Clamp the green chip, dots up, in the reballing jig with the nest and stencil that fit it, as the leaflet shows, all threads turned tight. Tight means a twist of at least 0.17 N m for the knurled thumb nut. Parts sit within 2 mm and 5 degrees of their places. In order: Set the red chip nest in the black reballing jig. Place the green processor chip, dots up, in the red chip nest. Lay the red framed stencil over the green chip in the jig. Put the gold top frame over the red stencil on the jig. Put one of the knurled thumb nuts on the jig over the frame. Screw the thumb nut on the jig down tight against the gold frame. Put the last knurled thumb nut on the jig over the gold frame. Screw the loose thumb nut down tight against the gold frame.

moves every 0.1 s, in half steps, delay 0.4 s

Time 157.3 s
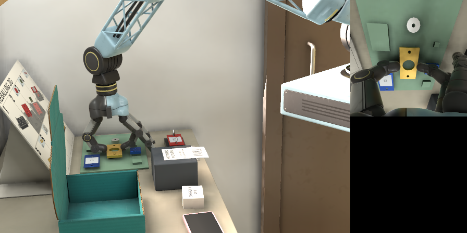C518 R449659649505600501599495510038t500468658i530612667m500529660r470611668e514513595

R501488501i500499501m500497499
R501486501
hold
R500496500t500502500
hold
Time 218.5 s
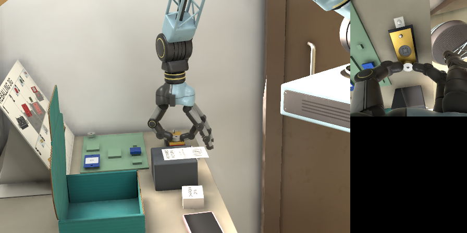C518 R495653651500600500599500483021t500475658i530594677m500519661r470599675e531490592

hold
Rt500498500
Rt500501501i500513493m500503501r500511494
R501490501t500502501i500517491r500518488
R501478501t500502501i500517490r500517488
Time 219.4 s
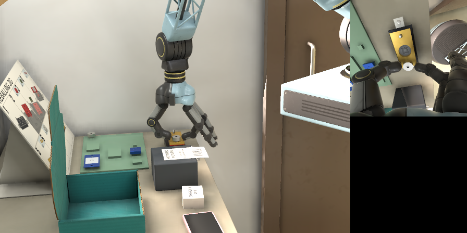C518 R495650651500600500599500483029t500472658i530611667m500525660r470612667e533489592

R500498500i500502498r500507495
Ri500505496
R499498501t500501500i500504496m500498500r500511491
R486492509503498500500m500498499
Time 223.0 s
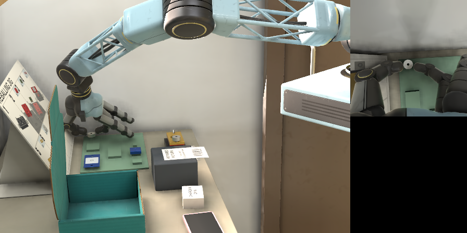C518 R428659687504588548600496499023t500476658i530625657m500522660r470624657e504549583

Rt500504500m500497500
Rt500506500m500495500
Rm500495500
Rt500500499m500499500
Rt500500498i500498502m500497498r500496503
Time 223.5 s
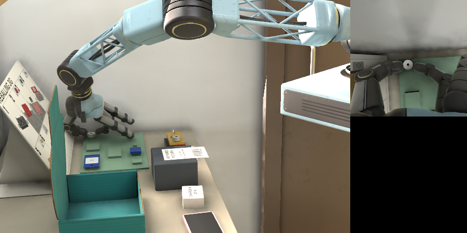C518 R428659687504588548600496499022t500476658i530625657m500522660r470624657e504549583

Rt500500499i500495504r500494505
Rt500501500i500494505r500494505
Ri500495504r500495504
Ri500494505r500494504
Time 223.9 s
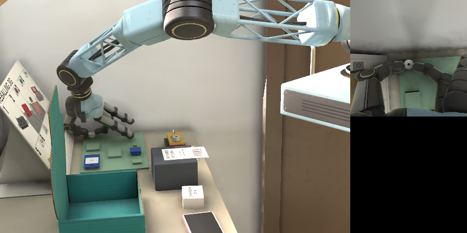C518 R428659687504588548600496499017t500479657i530624658m500519660r470622659e504549583

Rt500502499i500494504r500494505
Ri500496503r500495504
Rr500495504
R500498500i500497502r500494505
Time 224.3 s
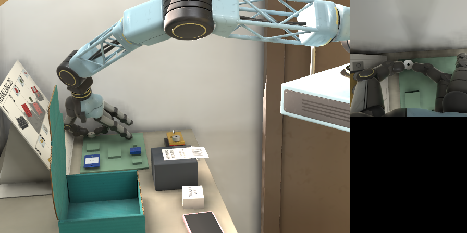C518 R428659687504588548600496499017t500479658i530618663m500518660r470618662e504549583

R500496500i500497502
R500492500r500495503
R501490501r500499500
R501486501r500499500
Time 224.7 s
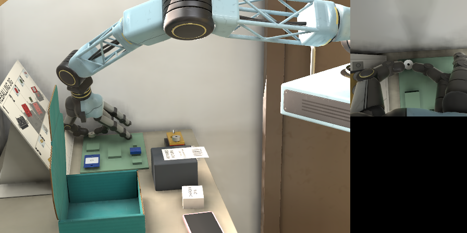C518 R428659687505588548600495499016t500479658i530613666m500518660r470616664e504549583

R500488500r500498501
hold
R500498500
hold
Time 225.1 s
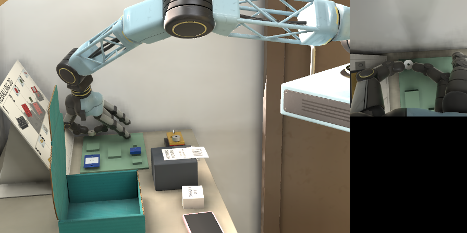C518 R428657687504588548600496499016t500479658i530611668m500518660r470613666e504548583

hold
R500480500
R504458499
R523436494500498500500e518454476
R545432488
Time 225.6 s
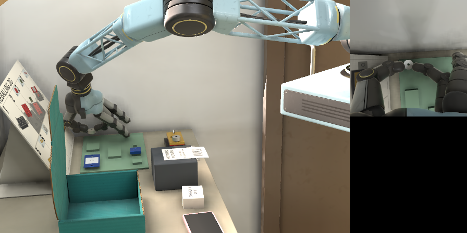C518 R428656687504588548600496499016t500479658i530611668m500518660r470610668e504547583

R571450480500498500500
R590478474500498500500
R600494470
R602498468501498499500
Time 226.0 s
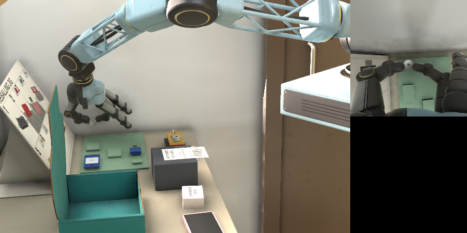C518 R433645686503588548600496500016t500479658i530611668m500518660r470610668e508538578

R603500470
R602500471500498497500
R602500471
R602500471
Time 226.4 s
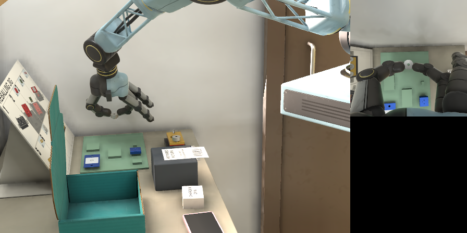C518 R453642680502588548600497502016t500479658i530611668m500518660r470610668e517524568

R600500470500498497500
R595504473
R576514480
R554522486500500500500
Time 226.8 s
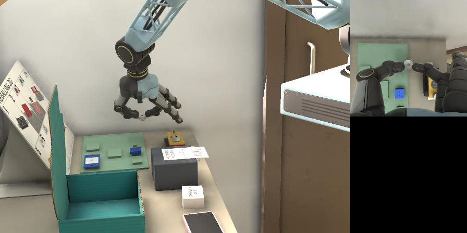C518 R475642673501588548600497504016t500479658i530611668m500518660r470610668e526513561

R530524493
R514520497
R504512499
hold
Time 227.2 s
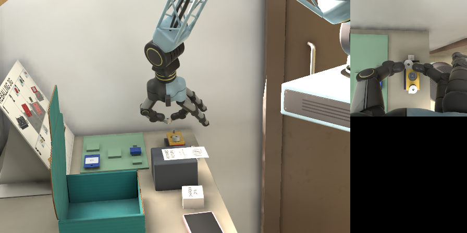C518 R491645668500588548600497505016t500479658i530611668m500518660r470610668e532505560

hold
hold
R500502500
R500504500
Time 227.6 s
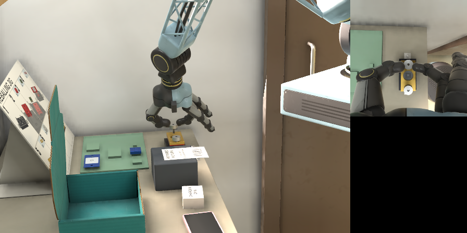C518 R493647668501588548600496505016t500479658i530611668m500518660r470610668e532506560

R500506500
R500506500
R500506500
R500506500
R500506500
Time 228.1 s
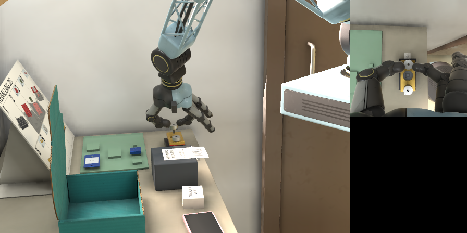C518 R493648668501588548600496505016t500479658i530611668m500518660r470610668e531507560

R500506500
hold
hold
hold
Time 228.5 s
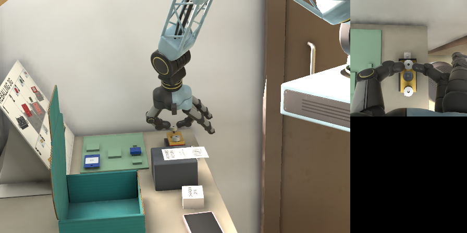C518 R493650668501588548600496505016t500479657i530611668m500518659r470610668e530507560

Rt500501500m500499500
Rt500501500m500499500
Rt500499500m500501500
hold
Rt500498500m500502500
Rt500498500m500502500
Rt500496500i500501499m500504500r500501499
Rt500496500i500507495r500507495
Ri500510492r500510493
Ri500510492r500509493
